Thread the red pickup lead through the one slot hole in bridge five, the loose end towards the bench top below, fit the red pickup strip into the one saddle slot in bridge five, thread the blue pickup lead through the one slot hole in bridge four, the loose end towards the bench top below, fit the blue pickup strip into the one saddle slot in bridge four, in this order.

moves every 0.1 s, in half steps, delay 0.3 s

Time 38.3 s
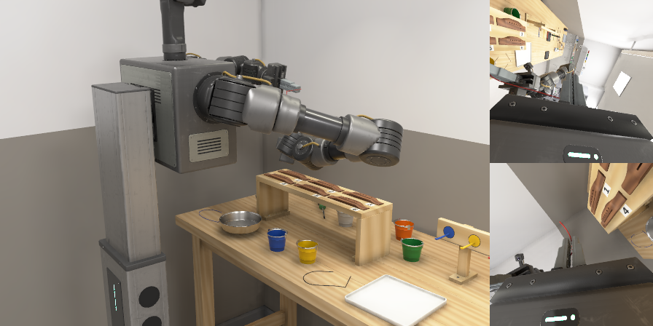C515 R536604681504528596471592475005e584575572 L543556683566520427514402486000e443546768

hold
hold
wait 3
R504508499487498519500 L508506501
R510516498474498536500e527368528 L515512504499500498500
R519522496462498546500 L522516507
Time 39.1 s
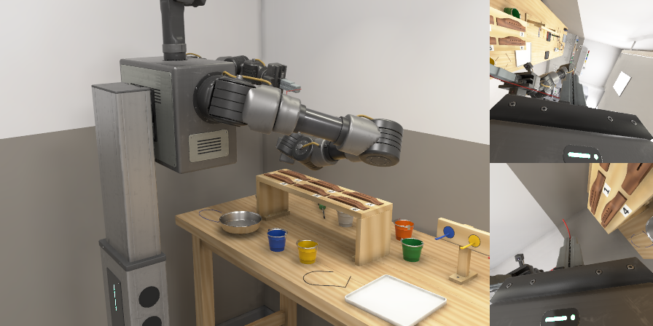C515 R536604681504528596471592475001e584575572 L543556683566520427514402486000e443546768

R523526494457498550500 L524516510499500498500
R523524491455498551500 L525514507499500498500
R522522490453498552500 L525516504499500498500
R519522489455496554500e493428517 L524516503499500498500
R519520489456496553500 L525516507498500497500
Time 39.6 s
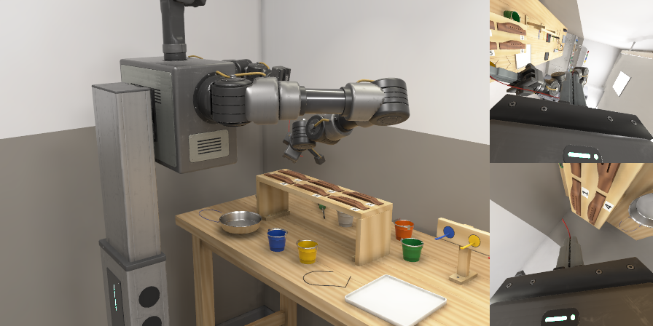C515 R539608681490548587446571455001e588551577 L547559685566519427513402486000e445548767

R518520490456496553500 L525516507
R516516491456496553500 L525518507
R514516492458496551500 L525516507499500498500
R513516491460498550500 L525516507
R513516491463498545500 L525518507497500500500
